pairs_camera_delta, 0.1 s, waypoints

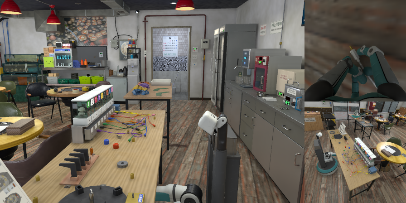R -248 1061 1737, 45 78 43, -74 59 -31, 39, tips 0 28 98, 19 -6 146, 16 22 108, -16 22 109, -20 -6 147. Base. Camera 1418, -1 -98 -21

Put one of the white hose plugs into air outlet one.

position x=+0 y=+10 z=+2 rotation rx=+0.1 ry=+0.0 rz=+0.1 thumb thumb_x=+0 thumb_y=-1 thumb_z=+1 index index_x=+0 index_y=+0 index_z=+0 middle middle_x=+0 middle_y=+0 middle_z=+0 ring ring_x=+0 ring_y=+0 ring_z=+0 little little_x=+0 little_y=+0 little_z=+0 | base forward=+0 left=+0 turn_left=+0.0
